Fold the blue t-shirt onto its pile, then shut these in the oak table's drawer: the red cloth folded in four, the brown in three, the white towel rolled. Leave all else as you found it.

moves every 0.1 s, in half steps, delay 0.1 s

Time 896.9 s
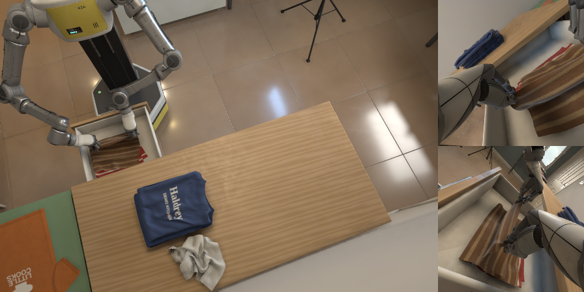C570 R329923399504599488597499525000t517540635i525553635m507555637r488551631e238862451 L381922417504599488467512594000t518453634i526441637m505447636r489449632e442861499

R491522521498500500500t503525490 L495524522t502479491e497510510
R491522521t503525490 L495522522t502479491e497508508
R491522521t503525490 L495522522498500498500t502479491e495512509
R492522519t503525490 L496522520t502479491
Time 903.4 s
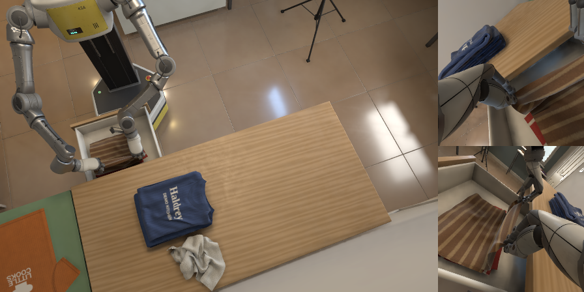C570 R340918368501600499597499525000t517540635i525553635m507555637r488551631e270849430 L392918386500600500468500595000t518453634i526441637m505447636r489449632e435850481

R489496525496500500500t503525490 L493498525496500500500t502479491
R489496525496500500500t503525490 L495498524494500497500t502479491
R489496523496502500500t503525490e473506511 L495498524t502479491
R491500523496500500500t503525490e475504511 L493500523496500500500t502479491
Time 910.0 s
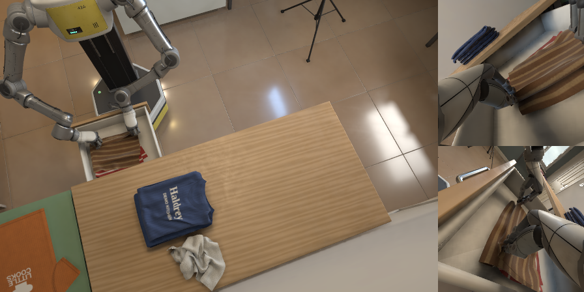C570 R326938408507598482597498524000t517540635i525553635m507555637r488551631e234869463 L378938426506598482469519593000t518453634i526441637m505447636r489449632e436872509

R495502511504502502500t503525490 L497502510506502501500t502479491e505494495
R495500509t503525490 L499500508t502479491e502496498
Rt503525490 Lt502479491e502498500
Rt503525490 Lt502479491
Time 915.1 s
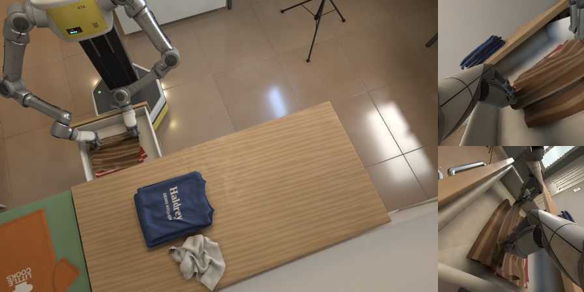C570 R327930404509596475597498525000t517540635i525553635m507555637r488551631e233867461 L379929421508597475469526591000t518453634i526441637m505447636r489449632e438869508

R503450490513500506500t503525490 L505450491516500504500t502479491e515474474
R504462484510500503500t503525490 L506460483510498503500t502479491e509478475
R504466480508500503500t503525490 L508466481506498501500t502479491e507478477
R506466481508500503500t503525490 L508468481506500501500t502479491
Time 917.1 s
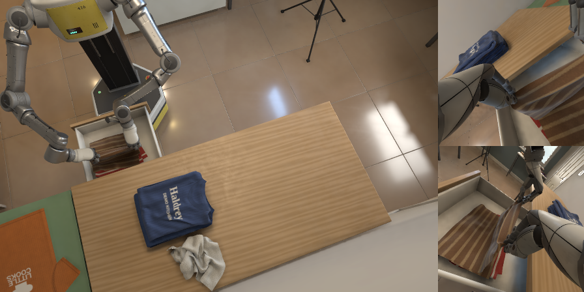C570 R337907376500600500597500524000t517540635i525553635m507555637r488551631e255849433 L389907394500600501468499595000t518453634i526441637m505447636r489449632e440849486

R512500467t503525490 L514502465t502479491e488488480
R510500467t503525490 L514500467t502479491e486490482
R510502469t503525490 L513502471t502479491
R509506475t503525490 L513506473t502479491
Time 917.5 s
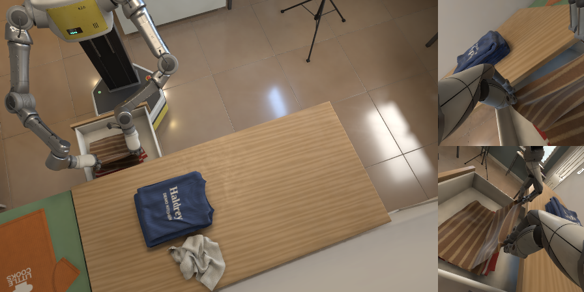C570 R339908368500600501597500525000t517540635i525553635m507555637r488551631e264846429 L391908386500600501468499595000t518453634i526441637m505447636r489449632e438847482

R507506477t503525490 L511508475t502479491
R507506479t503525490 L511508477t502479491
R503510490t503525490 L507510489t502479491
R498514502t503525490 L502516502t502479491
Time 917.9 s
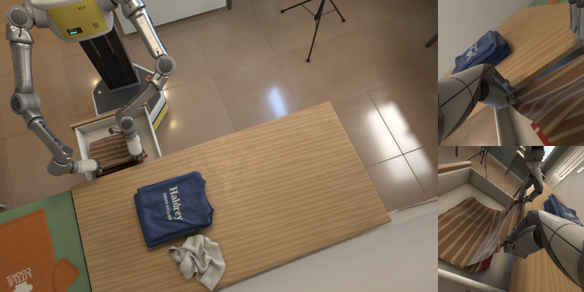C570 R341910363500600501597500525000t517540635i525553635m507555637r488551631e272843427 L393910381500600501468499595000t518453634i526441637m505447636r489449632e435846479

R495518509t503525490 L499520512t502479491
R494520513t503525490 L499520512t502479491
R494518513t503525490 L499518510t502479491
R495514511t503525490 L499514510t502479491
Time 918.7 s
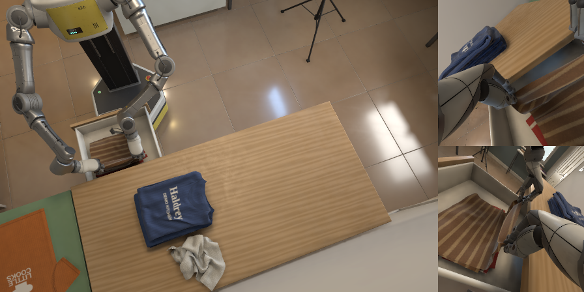C570 R340917366500600500597500524000t517540635i525553635m507555637r488551631e272847429 L392917384500600500468500595000t518453634i526441637m505447636r489449632e433851482

R494508515498500500500t503525490 L498508516498500500500t502479491e502504504
R491500521496500500500t503525490 L495502522496500500500t502479491e507504509
R489496525496500500500t503525490 L493498525496500498500t502479491
R489496527496500498500t503525490 L495498528496498498500t502479491
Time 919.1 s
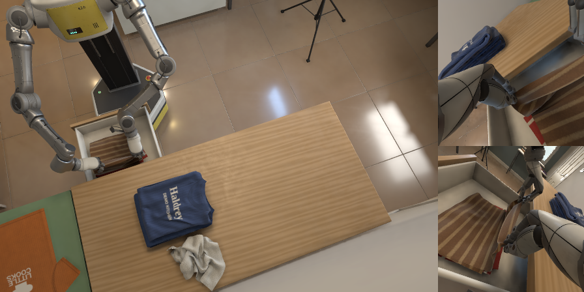C570 R339918369500600498597500524000t517540635i525553635m507555637r488551631e268850431 L391918387500600499468501595000t518453634i526441637m505447636r489449632e434852483

R491498525494500497500t503525490 L495498526494500497500t502479491
R489498525t503525490 L493498523t502479491
R489502525496500500500t503525490 L493504525496500500500t502479491
R489506525494500499500t503525490 L495506526494500499500t502479491
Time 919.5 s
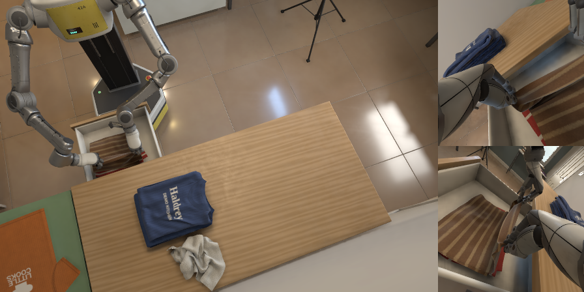C570 R337918374502600495597499524000t517540635i525553635m507555637r488551631e261853434 L389918392501600495468505595000t518453634i526441637m505447636r489449632e436854487

R491508525494500497500t503525490 L495508526494500497500t502479491
R491508525494500497500t503525490 L495510526494500497500t502479491
R491508525t503525490 L493510525494500497500t502479491
R491508525496500500500t503525490 L493510525494500497500t502479491e503510512
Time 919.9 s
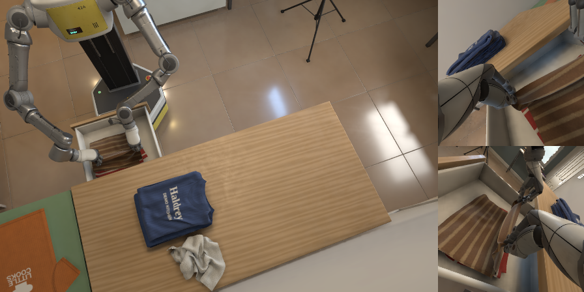C570 R336920379504600491597499525000t517540635i525553635m507555637r488551631e255856439 L388920396503600491468509594000t518453634i526441637m505447636r489449632e437858491

R489508527494500499500t503525490 L495510526494500497500t502479491
R491508527494500497500t503525490 L495508524t502479491
R491510525494500497500t503525490 L493510523496500500500t502479491
R491512521t503525490 L493514523494500497500t502479491
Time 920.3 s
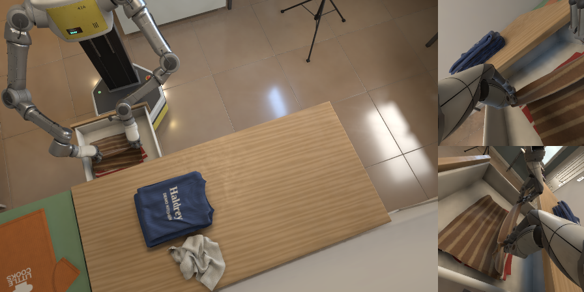C570 R334922383505599487597498525000t517540635i525553635m507555637r488551631e249859443 L386922401504599488468513594000t518453634i526441637m505447636r489449632e438860494

R491512521496500500500t503525490 L495514524494500497500t502479491
R491514521494500499500t503525490 L495514522t502479491
R491514523494500499500t503525490 L493514521496500500500t502479491
R491512523496500500500t503525490 L493514521494500497500t502479491
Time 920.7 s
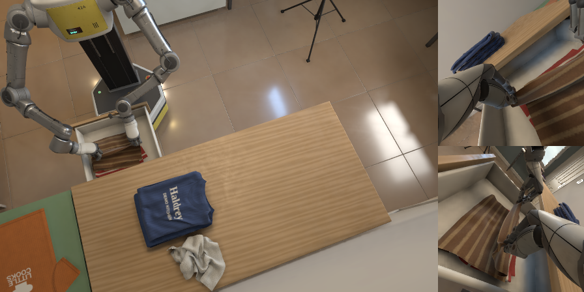C570 R332926388506598483597498525000t517540635i525553635m507555637r488551631e245863448 L385925406505599484468517593000t518453634i526441637m505447636r489449632e437864499

R491512521496500498500t503525490 L495514522494500497500t502479491
R491514521496500498500t503525490 L495514522t502479491e499508512
R491514523496500500500t503525490 L493516523496500500500t502479491e499508510
R491512521494502499500t503525490 L493516523494500497500t502479491
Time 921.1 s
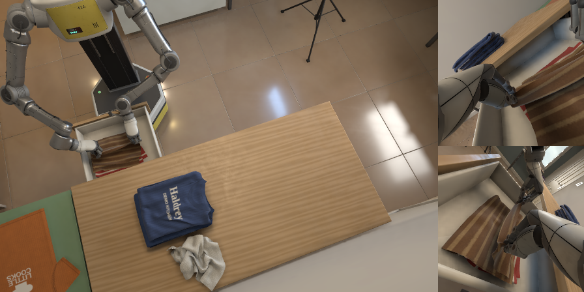C570 R331928392508598481597498525000t517540635i525553635m507555637r488551631e242864451 L383928409507598481468520593000t518453634i526441637m505447636r489449632e437866501

R491514521t503525490 L495514522494500497500t502479491
R491514521496500500500t503525490 L496514520496500500500t502479491
R491514521494500499500t503525490 L495516522496500500500t502479491
R492514519494500499500t503525490 L493516521496500498500t502479491
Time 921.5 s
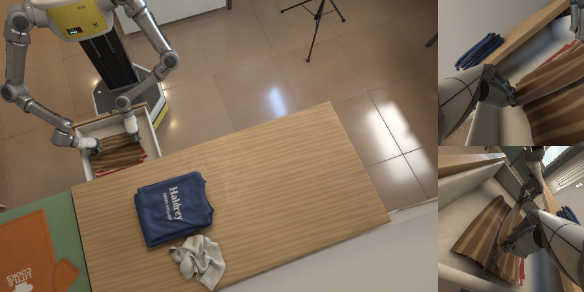C570 R330932396508597477597498525000t517540635i525553635m507555637r488551631e239867457 L382932414508597477469524592000t518453634i526441637m505447636r489449632e436870505

R491514521496500500500t503525490 L493516521494500497500t502479491
R491514521496500500500t503525490 L496516520t502479491
R491514521496500498500t503525490 L496516520496500500500t502479491
R494514519494500497500t503525490 L496514520494500499500t502479491
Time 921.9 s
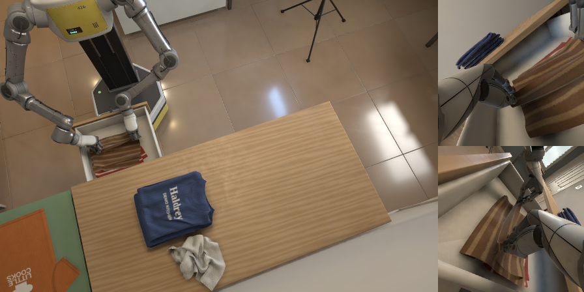C570 R328935400509596474597497525000t517540635i525553635m507555637r488551631e237869460 L381935417509596475469527591000t518453634i526441637m505447636r489449632e435872508

R494510513t503525490 L498510516t502479491
Rt503525490 Lt502479491
Rt503525490 Lt502478491
Rt503525490 Lt502478491
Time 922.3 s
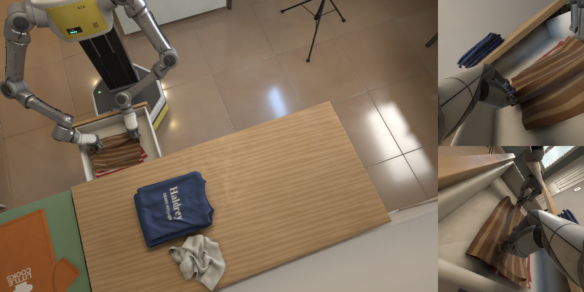C570 R328937401510596472597497525000t517540635i525553635m507555637r488551631e236870463 L380937419509596473469529591000t518453635i526441637m505448636r489449632e434874510

Rt503525490 Lt502479491
Rt503525490 Lt502479491
Rt503525490 Lt502479491
Rt503525490 Lt502478491
Rt503525490 Lt502478491
Rt503525490 Lt502479491
Rt503525490 Lt502479491
Rt503525490 Lt502479491
Rt503525490 Lt502479491
Rt503525490 Lt502479491
Rt503525490 Lt502479491
Rt503525490 Lt502479491
Rt503525490 Lt502479491
Rt503525490 Lt502479491
Rt503525490 Lt502479491
Rt503525490 Lt502479491
Rt503525490 Lt502479491
Rt503525490 Lt502479491
Rt503525490 Lt502479491
Rt503525490 Lt502479491
Rt503525490 Lt502479491
Rt503525490 Lt502479491
Rt503525490 Lt502479491
Rt503524491i497488495m499492496r500501500 L500500504t502480491i496516493m501507496r500499500
R498500504502500502500t501514494i499497498m499498497r500506501 L499500506t501491495i498506497m501500498r500494500
R496500503t500501498i500506500m500508499r500511500 L499500506502500500500t499505499i499498498m501490500r500487500
R496500502504500502500t499494499i500513500m500511498r500514500 L499500506504500500500t498513500i500490500m500485501r500489500
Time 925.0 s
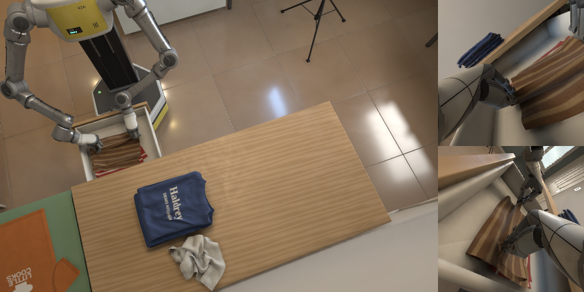C570 R328937401510596473597497525000t517541635i524554636m507555637r488552631e236870463 L380937419509596473469529591000t518453634i525440637m507447636r489448632e434874510

Rt499492500i500513500m500511499r500511500 L499500508t498515501i499493499m500486500r500492499e503494494
R500498502502500500500t499492501i500510500 L499500508502500500500i500494499r500494500
R500500504502500500500t500498501i500501500m500501501r500501500 L499500506502500500500t500501500i500502499m500501499r500498500
R498498504504500502500t500498500i500501499m500501500r500503500 L497498506504500502500t500501500i500499500m500499500r500496500
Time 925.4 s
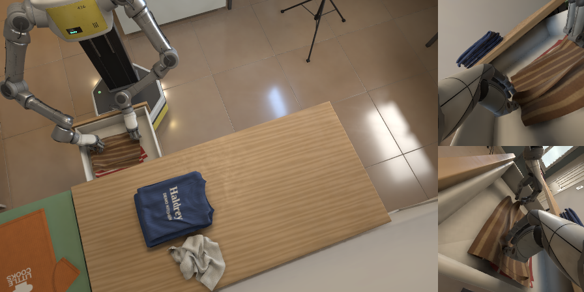C570 R327937401509596475597498525017t516535634i525568636m507567635r488567632e236870462 L380937421509596475469527591017t516466634i525433636m506432635r488436631e435873510

R498498504t499495500i500504500m500504500r500506500 L497498508t499504500i500495500m500496500r500494500
R498498504502500500500t499491500i500509500m500509500r500509500 L499498506502500500500t499508500i500491500m500491500r500490500
R498498504502500500500t499491500i500509501m500509501r500509500 L499498506502500500500t498510500i500491500m500491500r500490500
R500498504502500500500i500506500m500506500 L497498506i500494500
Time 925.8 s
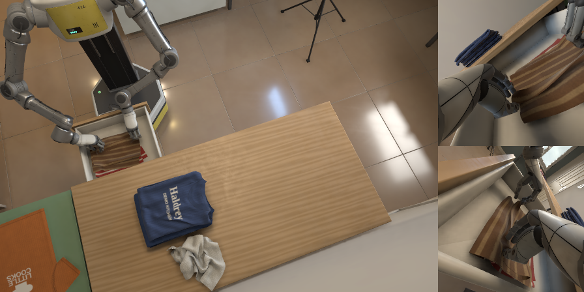C570 R326937402508597477597498525026t515530634i525572635m507572635r488572632e236869461 L379937422508597477468524592025t515470634i525429635m507429635r488429631e435873510

R500498502504500500500 L499498508502500500500
R498498502 L499498508504500500500t500501500
R498498504502500502500 L499498506504500502500
R498498504502500502500 L497498506
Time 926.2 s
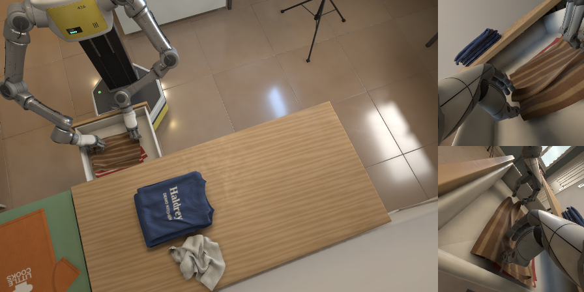C570 R326937402508597479597498525037t514524634i525578635m507577635r488578632e236869461 L379937423508597479468522592037t514476634i525423635m507423635r488422631e435873510

R500496504504500500500t500498500i500502500m500502500r500502500 L499496508502500500500t500502500i500498500m500498500r500498500
R499492508504500500500 L497492510504500500500
R497488510504500502500 L497490510506500503500i500498500m500498500
R497486510506500503500t500499500 L499488510506500503500
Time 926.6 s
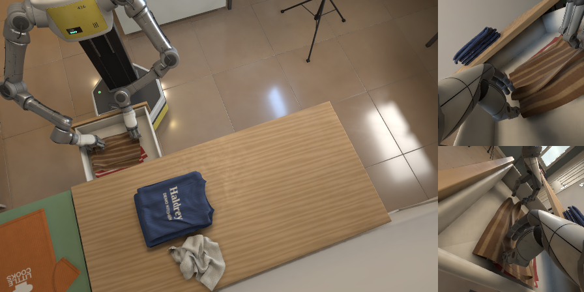C570 R325937403507598481597498525040t514523634i525579635m507579635r488580632e236868460 L378936424507598481468520593040t514477634i525421635m507421635r488421631e435873511

R499486510506500503500 L497486510506500503500
R499488510506500503500 L497488512506500503500
R497486510506500501500 L497486510506500501500
R497480508 L499482506
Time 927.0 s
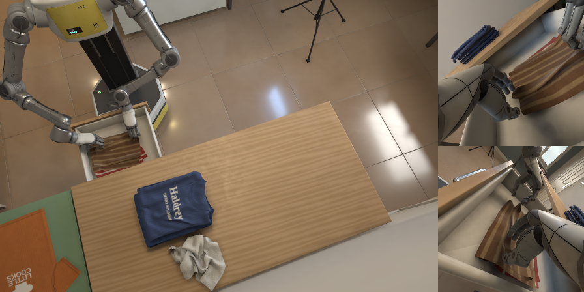C570 R325934405505599485597499525041t514522634i525580635m507579635r488580632e235867459 L377934427504599486468515593041t514478634i525420635m507420635r488420631e437872511

R499478508 L500478504e507490491
R501478508 L500478504
R501478508 L500478502
R499478508 L502478502
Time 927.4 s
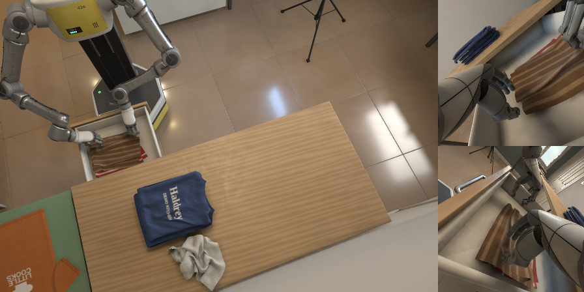C570 R324930407505599487597498525041t514522634i525580635m507579635r488580632e233866459 L377930427505599487468514594041t514478634i525420635m507420635r488420631e438871510

R499480506 L502482504
L500490504
R502496502 L500496502
R502498502
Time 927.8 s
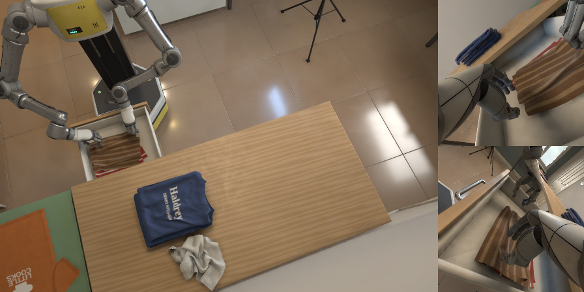C570 R324927407505599487597498525041t514522634i525580635m507579635r488580632e231865459 L377927428505599487468514594041t514478634i525420635m507420635r488420631e439870510

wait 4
L500500500
hold
L500498502
hold
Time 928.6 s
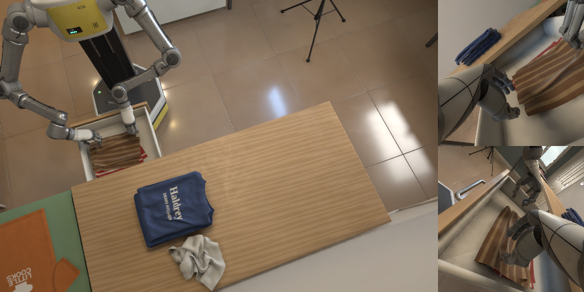C570 R324927407505599487597498525041t514522634i525580635m507579635r488580632e231865459 L377927427505599487468513594041t514478634i525420635m507420635r488420631e438870509

R500496502t500499500i500501500m500501500r500501500
R498474502502504500500t499496500i500504500m500504500r500504500
R492446501504510500500
R488432503504512500500
R488432503504512500500t500499500i500499500m499500500r501500500
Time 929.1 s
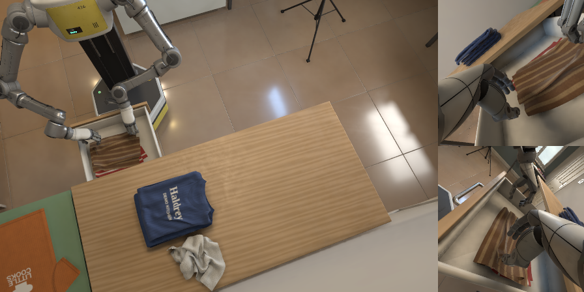C570 R323921407504599488598498521047t513519634i525583635m507583635r488583632e229863459 L377927427505599487468513594041t514478634i525420635m507420635r488420631e438870509

R486434498506518501500t500497500i500503500m500503500r500503500
R479434491506526501500t499496500
R477434489506530501500m500503500r500503500
R477436489506530501500
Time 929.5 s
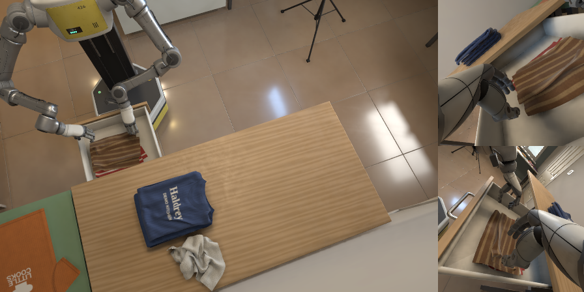C570 R319905406502600492600498504054t513516634i525586635m507586635r488586632e222857459 L377927427505599487468513594041t514478634i525420635m507420635r488420631e438870509

R477436491506532501500m500501500
R477436491506532501500
R477436489504532500500
R477436487504532500500
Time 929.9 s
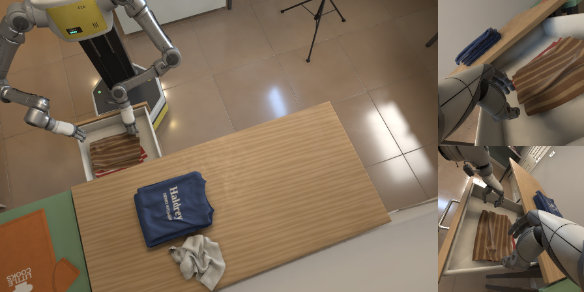C570 R314893404501600496598499482055t513515634i525586635m506587635r489587632e219855459 L377927428505599487468513594041t514478634i525420635m507420635r488420631e438870509

R477436489506530499500
R477436491506530501500
R485456494504520500500
hold
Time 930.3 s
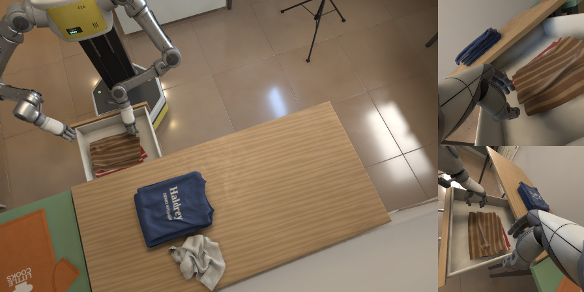C570 R309879401500600500591500459056t513515634i525586635m507587635r489587632e216850459 L377927427505599487468513594041t514478634i525420635m507420635r488420631e438870509

hold
hold
hold
Lt501494501i501491501m500497501
Lt505468498i501474499m500478504r500490502
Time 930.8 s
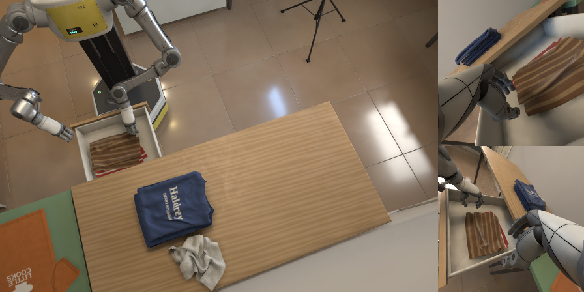C570 R308877401500600500590500457056t513515634i525586635m507587635r489587632e215849458 L377927427505599487468513594041t514478634i525420635m507420635r488420631e438870509

Lt511442486i503443485m499452500r498469501
Lt515429469i503442475m499435487r495440486
Lt512445468i502454472m498438473r493439476
Lt507470478r495457475
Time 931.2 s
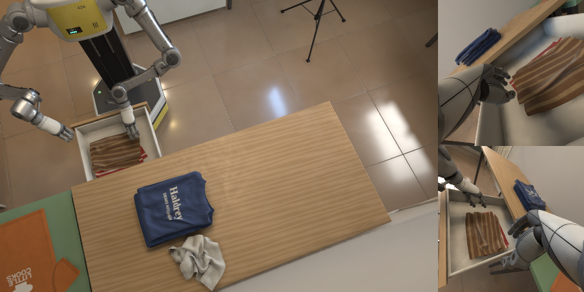C570 R308877401500600500590500457056t513515634i525586635m507587635r489587632e215849458 L377927427505599487468513594038t523426624i528368624m506374636r487388632e438870509

Lt501494496i500493494m499490491r498489492
Lt500501501i497506506m500502502r500501500
Lt498512502i491536526m499536519r501522515
Lt496527495i490570531m500588509r503568515
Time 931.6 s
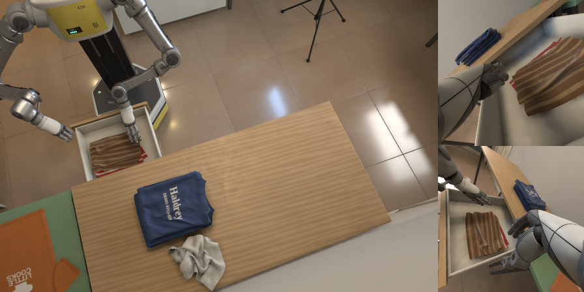C570 R308877401500600500590500457056t513515634i525586635m507587635r489587632e215849458 L377927427505599487468513594038t529399605i528349609m505341617r482350612e438870509

Lt494548484i494585520m501603473r506599482
Lt495543483i499568503m502575450r506582448
Lt498525482i501537497m502528459r504539446
Lt500505490m501505485
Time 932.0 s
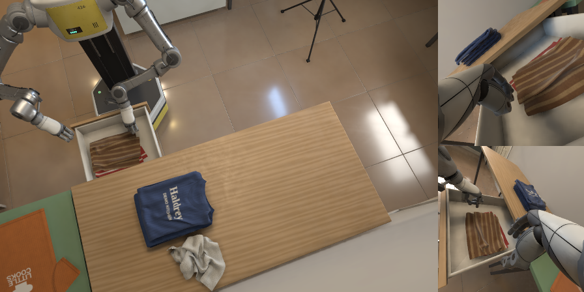C570 R308877401500600500590500457056t513515634i525586635m507587635r489587632e215849458 L377927428505599487468513594000t523443597i518432638m505447601r488450601e438870509

Lt500502498i500503499m501502493r501500492
L500498500t500501498i500502499m500500494
L480498480502500502500m500500495
L455500454508500503500e456498446
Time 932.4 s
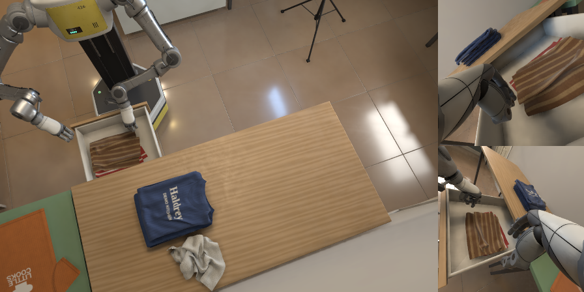C570 R308877401500600500590500457056t513515634i525586635m507587635r489587632e215849458 L377927427505599487468513594000t522452589i519448635m507453582r490457572e438870509

L440498443512500503500e442494433
R500498502 L439498440512500503500i500498501e437492436
L439496440509500505500e435488440
L440496443509500505500e432486442
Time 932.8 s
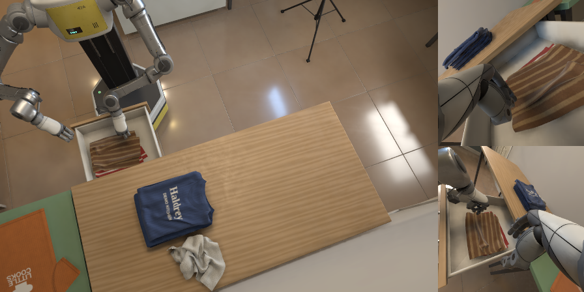C570 R308877401500600500590500457056t513515634i525586635m507587635r489587632e215849458 L365927416502600495467505594000t522453587i519451634m507453580r490457572e427870497

L446502449i499499500e435488452
L453506456
L456510461
L456512463
